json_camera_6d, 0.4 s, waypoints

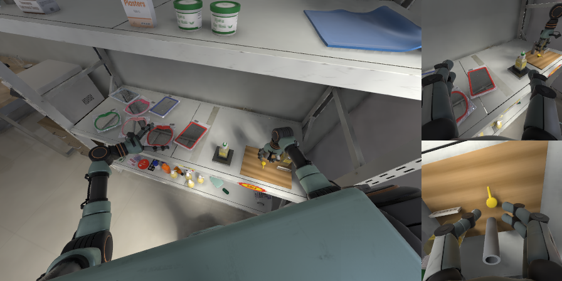R 331 110 850, 0 59 81, -89 -37 27, 36, tips 0 -27 145, 12 26 147, -12 26 147. L -256 -19 696, 74 -36 57, 61 71 -35, 126, tips 0 75 145, 12 -74 147, -12 -74 147. Base. Camera 833, 0 -59 -81
{"right": {"position": [0.331, 0.110, 0.850], "rotation": [-0.455, 0.722, -0.521, -0.891, -0.368, 0.267], "gripper": 0.036, "thumb": [0.000, -0.027, 0.145], "index": [0.012, 0.026, 0.147], "middle": [-0.012, 0.026, 0.147]}, "left": {"position": [-0.256, -0.019, 0.696], "rotation": [0.280, -0.605, -0.745, 0.612, 0.710, -0.347], "gripper": 0.126, "thumb": [0.000, 0.075, 0.145], "index": [0.012, -0.074, 0.147], "middle": [-0.012, -0.074, 0.147]}, "base": [0.000, 0.000, 0.000]}

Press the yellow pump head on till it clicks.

{"right": {"position": [0.331, 0.127, 0.867], "rotation": [-0.455, 0.722, -0.521, -0.891, -0.369, 0.266], "gripper": 0.036, "thumb": [0.000, -0.027, 0.145], "index": [0.012, 0.026, 0.147], "middle": [-0.012, 0.026, 0.146]}, "left": {"position": [-0.255, -0.019, 0.695], "rotation": [0.280, -0.604, -0.746, 0.612, 0.711, -0.346], "gripper": 0.126, "thumb": [0.000, 0.075, 0.145], "index": [0.012, -0.074, 0.147], "middle": [-0.012, -0.074, 0.147]}, "base": [0.000, 0.000, 0.000]}
